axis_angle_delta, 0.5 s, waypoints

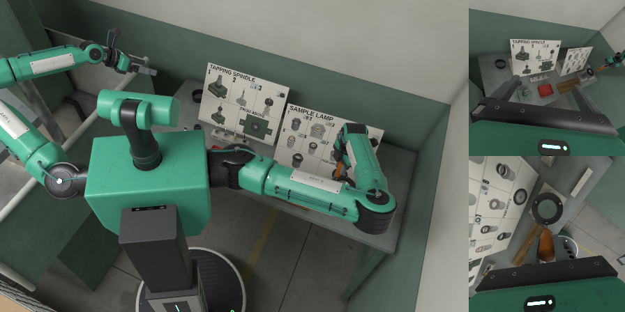R 206 -665 1090, -1 0 -100, -98 -21 1, 25. L 562 42 1346, 23 -78 -58, -85 -45 27, 110. Base. Camera -562 -188 2283, 59 -5 -81, -9 -100 -1

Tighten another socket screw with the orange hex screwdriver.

right position: 0.1 -0.1 0.0; rotation: 0.01 0.00 1.00 62.8; gripper: 0.0
left position: 0.0 0.0 0.0; rotation: -0.76 -0.65 0.07 0.1
base: 0.0 0.0 0.0
